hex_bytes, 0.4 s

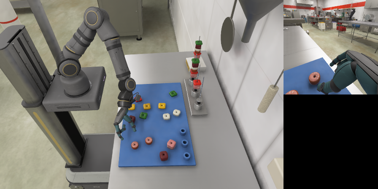R -113 729 484, 41 73 -54, -80 1 -59, 35, tips 13 7 105, 12 72 106, 5 37 62. Base. Camera 794, -5 71 70, 100 7 0

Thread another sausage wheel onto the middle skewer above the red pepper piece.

84E80C9597E98057F0A317FE82C8018017CF800800800800800800800
